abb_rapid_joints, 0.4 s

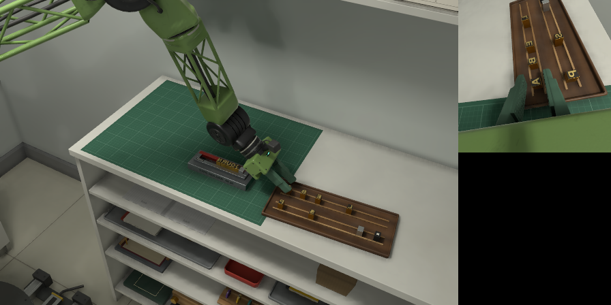R joints 1 65 94 -126 37 -22, 1062 -141 32, 61 -50 -61, -63 -77 0, 30. Torso joints 814. Base. Camera 664 -960 924, 20 73 -65, 97 -25 1
MoveAbsJ [1.3,65.1,93.8,-126.4,37.2,-21.8], vmax, fine, tool0;
g_MoveTo 30.0;
Set_torso [814.0];
Set_base [0.0,0.0,0.0];

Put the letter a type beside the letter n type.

MoveAbsJ [1.3,65.7,93.5,-126.8,37.5,-21.3], vmax, fine, tool0;
Set_base [0.1,0.2,0.0];
